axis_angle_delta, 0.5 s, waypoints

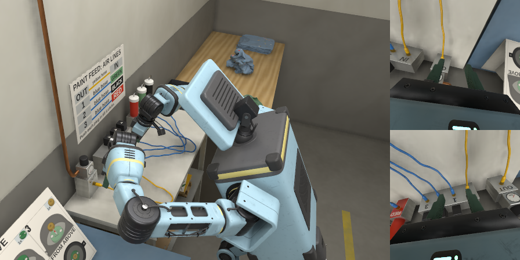R 566 -50 152, 33 6 -94, -2 100 5, 50. L 558 184 154, 33 -4 -94, -1 100 -4, 50. Base. Camera 58 1021 1059, 19 -80 -57, -95 -29 8

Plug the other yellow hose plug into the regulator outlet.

right position: -3.2 -2.5 2.0; rotation: -0.19 0.98 0.00 0.8
left position: -3.2 2.4 2.0; rotation: 0.10 0.99 -0.04 0.5
base: 0.0 0.0 0.0
